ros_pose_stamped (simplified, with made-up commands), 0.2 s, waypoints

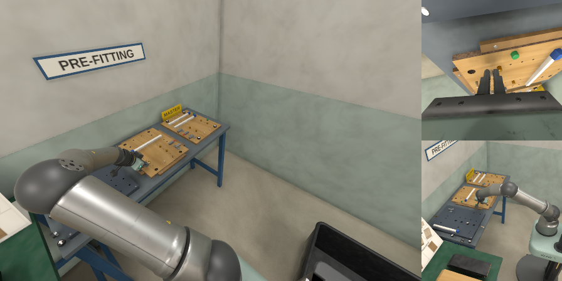R 625 -147 34, 18 -54 -82, 98 4 18, 6. Base. Camera -14 84 675, 49 -60 -63, -78 -63 0
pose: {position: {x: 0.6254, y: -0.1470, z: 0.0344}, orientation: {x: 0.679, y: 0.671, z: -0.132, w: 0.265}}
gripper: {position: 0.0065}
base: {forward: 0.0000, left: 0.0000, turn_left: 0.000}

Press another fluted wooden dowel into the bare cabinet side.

pose: {position: {x: 0.6622, y: -0.1578, z: 0.0423}, orientation: {x: 0.751, y: 0.588, z: -0.047, w: 0.296}}
gripper: {position: 0.0004}
